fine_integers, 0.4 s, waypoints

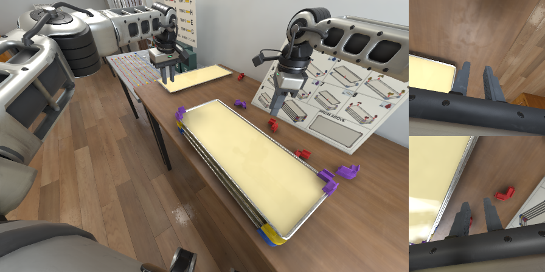R 546 -75 1018, 0 0 -100, 100 5 0, 24. L 631 339 1021, 12 19 -97, -84 55 0, 24. Base. Camera 117 24 1281, 67 21 -71, 29 -96 0
54550,-7454,101782,-21633,-22775,12,2394,63141,33904,102090,-13945,25873,1608,2398,0,0,0

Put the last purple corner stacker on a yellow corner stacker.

54573,-7432,101752,-21633,-22780,40,2394,63172,33924,102076,-13936,25862,1591,2398,382,-75,-2278
